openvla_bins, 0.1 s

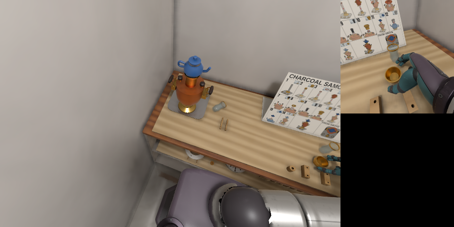R 781 251 789, -37 -10 92, 83 -47 29, 76, tips 15 1 125, 24 92 126, 6 92 125, -10 40 66, -21 39 60. Base. Camera 857, 0 -51 -86

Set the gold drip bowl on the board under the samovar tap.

128 128 128 128 128 128 202 128 128 128 128 128 128 128 128 128 128 128 128 128 128 128 128 128 128
